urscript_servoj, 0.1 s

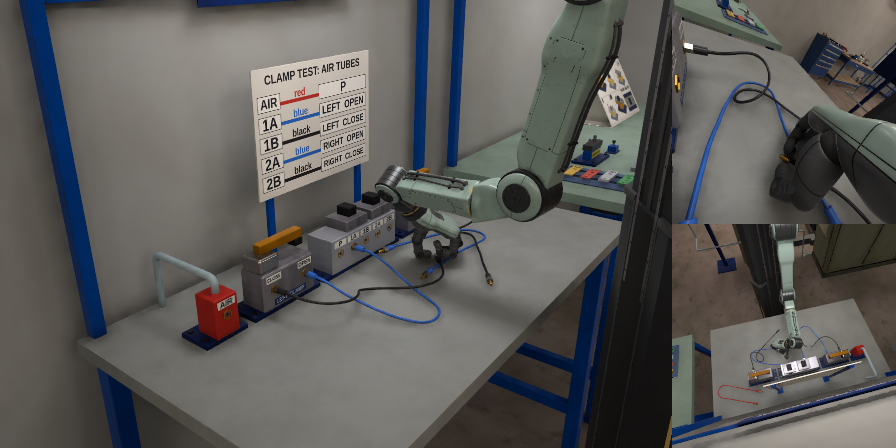R joints 40 6 81 -34 -104 129, 289 -342 0, 3 -15 -99, -98 -19 0, 11, tips 22 35 128, 24 77 130, 8 53 89, -13 48 80. Torso joints 829. Base. Camera 407 1104 689, 9 -92 -38, -100 -8 -2
servoj([0.6942, 0.0977, 1.4128, -0.5912, -1.8134, 2.2540])
rq_move(231)
set_thumb([0.022, 0.035, 0.128])
set_index([0.024, 0.077, 0.130])
set_middle([0.008, 0.053, 0.089])
set_ring([-0.013, 0.048, 0.080])
set_torso([0.829])
set_base([0.000, 0.000, 0.0000])

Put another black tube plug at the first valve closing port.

servoj([0.6948, 0.0994, 1.3996, -0.5895, -1.8050, 2.2623])
set_middle([0.008, 0.053, 0.090])
